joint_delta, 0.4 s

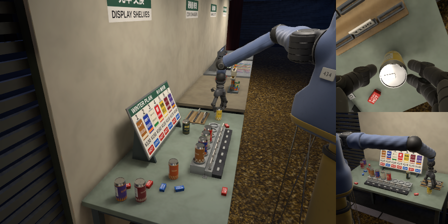R joints 84 127 -117 89 -58 4 -145, 9 -980 96, 0 0 -100, -95 -30 0, 57, tips 0 -40 176, 15 39 178, -15 39 178. Torso joints 914. Base. Camera 997 533 797, -32 -87 -38, -94 35 -1

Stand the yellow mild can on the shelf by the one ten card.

R501498495499505500501484t500508500i500491500m500491500 B500500500
